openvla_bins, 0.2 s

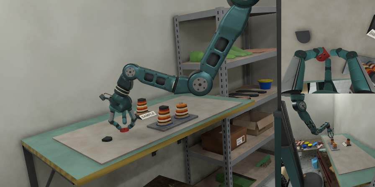R -70 132 1156, 11 83 55, 85 -36 38, 26, tips 0 -25 153, 13 7 149, -21 12 153. Base. Camera 409, -11 -97 -20

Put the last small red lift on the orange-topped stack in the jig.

150 96 138 130 146 132 20 128 128 128 128 128 128 128 128 128 128 128 128
